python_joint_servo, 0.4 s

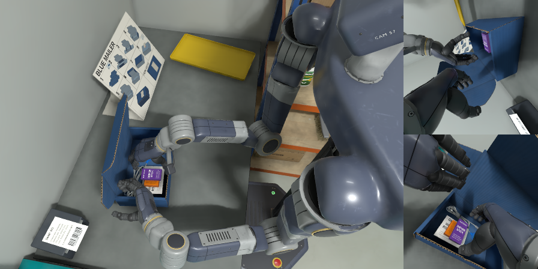R joints -63 28 39 93 -28 -78 14, 496 12 914, 0 1 -100, 100 6 0, 80, tips 15 -1 124, 21 94 126, 4 94 125, -13 94 122, -27 95 107. L joints 5 6 10 99 64 -66 -144, 548 154 972, 94 -9 -32, 10 100 0, 59, tips 15 -10 125, 21 -84 125, 4 -84 125, -13 -85 122, -27 -87 109. Torso joints 634. Base. Camera 302 390 1760, 3 -52 -85, -100 -8 1
right.servo_j([-1.092, 0.484, 0.683, 1.624, -0.487, -1.360, 0.252])
right.gripper.move(0.080)
right.move_thumb(0.015, -0.001, 0.124)
right.move_index(0.021, 0.094, 0.126)
right.move_middle(0.004, 0.094, 0.125)
right.move_ring(-0.013, 0.094, 0.122)
right.move_little(-0.027, 0.095, 0.107)
left.servo_j([0.095, 0.110, 0.173, 1.736, 1.124, -1.157, -2.511])
left.gripper.move(0.059)
left.move_thumb(0.015, -0.010, 0.125)
left.move_index(0.021, -0.084, 0.125)
left.move_middle(0.004, -0.084, 0.125)
left.move_ring(-0.013, -0.085, 0.122)
left.move_little(-0.027, -0.087, 0.109)
torso.move(0.634)
base.move(0.000, 0.000, 0.000)

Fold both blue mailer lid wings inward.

right.servo_j([-1.059, 0.420, 0.650, 1.685, -0.442, -1.281, 0.098])
right.gripper.move(0.065)
right.move_thumb(0.015, 0.007, 0.124)
right.move_index(0.021, 0.085, 0.126)
right.move_middle(0.004, 0.089, 0.125)
right.move_ring(-0.013, 0.087, 0.121)
right.move_little(-0.027, 0.087, 0.109)
left.servo_j([0.095, 0.109, 0.172, 1.737, 1.123, -1.157, -2.511])
left.move_ring(-0.012, -0.085, 0.121)
